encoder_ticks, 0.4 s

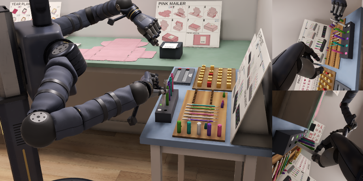R joints 112 127 -117 136 138 -35 -143, 381 -330 127, 95 10 -31, -8 99 6, 0, tips 17 36 124, 17 56 125, 7 45 63, -10 43 56, -22 42 51. L joints 95 28 -74 109 83 -52 -11, 491 -79 227, 43 -22 -87, 3 97 -23, 9, tips 15 -30 124, 15 -63 125, 6 -44 74, -10 -40 66, -21 -39 60. Torso joints 562. Base. Camera -205 -1308 615, 40 83 -39, 89 -45 -5
3321,3490,712,3598,3618,1652,425,0,17,36,124,17,56,125,7,45,63,-10,43,56,-22,42,51,3126,2362,1204,3288,2991,1458,1927,9,15,-30,124,15,-63,125,6,-44,74,-10,-40,66,-21,-39,60,562,0,0,2048

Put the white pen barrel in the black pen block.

3323,3490,705,3596,3618,1654,420,0,18,49,120,18,44,121,7,45,63,-11,43,55,-22,42,51,3126,2362,1204,3288,2991,1458,1927,9,15,-29,124,15,-64,125,6,-44,74,-10,-40,65,-21,-39,59,562,0,0,2048
